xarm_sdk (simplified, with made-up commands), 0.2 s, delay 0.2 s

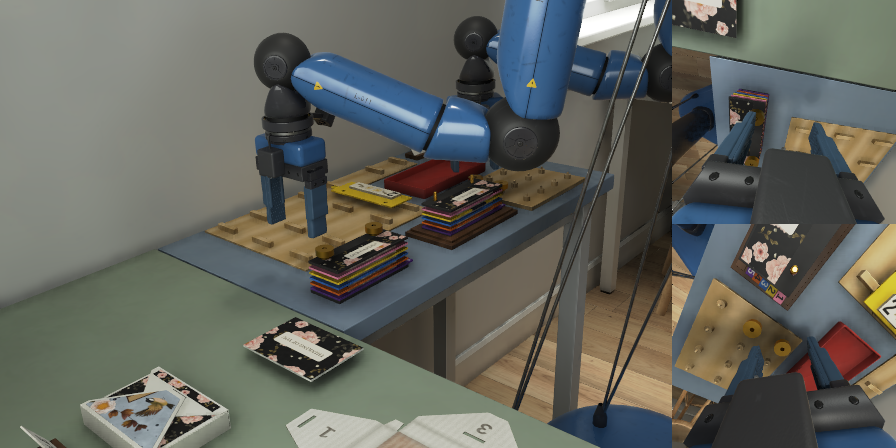R 379 -51 62, 0 0 -100, 67 74 0, 61. L 369 401 100, 0 0 -100, 100 0 0, 75. Base. Camera -392 1066 504, 66 -65 -38, -71 -70 -6
right.set_servo_cartesian([379.1, -51.3, 61.9, -180.0, 0.0, 137.9])
right.set_gripper_position(554)
left.set_servo_cartesian([368.9, 400.6, 100.0, -179.8, 0.0, 89.8])
left.set_gripper_position(678)
base.move(0.0, 0.0, 0.0)

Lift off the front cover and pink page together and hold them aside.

right.set_servo_cartesian([351.0, 1.6, 73.4, -180.0, 0.2, 120.9])
right.set_gripper_position(679)
left.set_servo_cartesian([369.0, 400.8, 99.9, -179.8, 0.0, 89.8])
base.move(-0.1, 0.1, 0.0)
